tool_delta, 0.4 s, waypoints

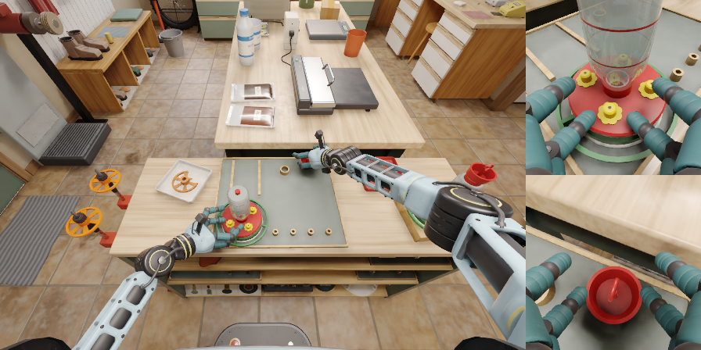R 164 628 569, -32 66 68, 91 0 42, 72, tips 19 -44 131, 19 44 131, -19 33 131, -19 -32 132. L -100 612 293, 62 45 64, 72 1 -70, 66, tips 19 42 131, 19 -41 131, -19 -25 133, -19 21 132. Base. Head 0 53. Camera 685, 0 80 61, 100 0 0

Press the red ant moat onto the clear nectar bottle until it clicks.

R508500494500500500499t500499500i500500500m500486499r500515499 L495501504499500499501t500500500i500500500m500501500r500502501 B500500500
